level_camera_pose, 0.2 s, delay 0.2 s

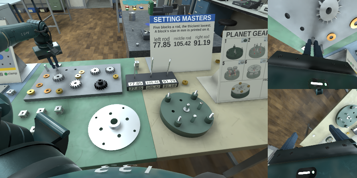R 430 107 74, 0 100 0, -86 0 51, 110. L -436 390 605, -11 99 12, -78 -1 -62, 11. Base. Head 30 43. Camera 442, 0 69 73, 100 0 0
R607527268500600500414500551110 L391598401489599512422499438011 B500500500 E500500

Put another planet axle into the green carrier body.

L391589401489599512422499438000
